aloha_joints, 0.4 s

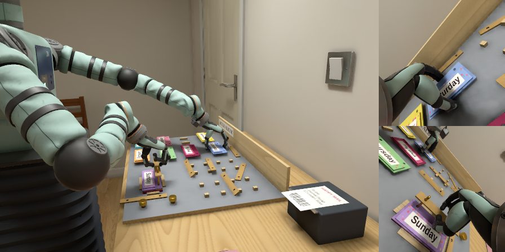R joints 35 44 -60 128 48 -113 120, 377 -129 61, -1 2 -100, 99 -11 -1, 5, tips 15 25 91, 16 51 92, 4 35 53. L joints 74 17 -82 44 63 -49 68, 649 52 29, 0 0 -100, -99 11 0, 61, tips 13 -2 104, 18 -76 105, 3 -76 105. Torso joints 292. Base. Camera 271 -861 392, 27 92 -27, 96 -29 -4
[1.284, 0.301, -1.427, 0.775, 1.099, -0.858, 1.189, 0.75, 0.013, -0.002, 0.104, 0.018, -0.076, 0.105, 0.003, -0.076, 0.105, 0.612, 0.762, -1.054, 2.241, 0.844, -1.975, 2.089, 0.07, 0.015, 0.025, 0.091, 0.016, 0.051, 0.092, 0.004, 0.035, 0.053, 0.292, 0.000, 0.000, 0.000]

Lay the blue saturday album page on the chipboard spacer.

[1.284, 0.300, -1.427, 0.775, 1.099, -0.857, 1.189, 0.50, 0.013, -0.006, 0.104, 0.018, -0.070, 0.105, 0.003, -0.070, 0.105, 0.581, 0.752, -1.106, 2.162, 0.719, -1.850, 2.048, 0.00, 0.015, 0.030, 0.088, 0.016, 0.045, 0.089, 0.004, 0.035, 0.054, 0.292, 0.000, 0.000, 0.000]
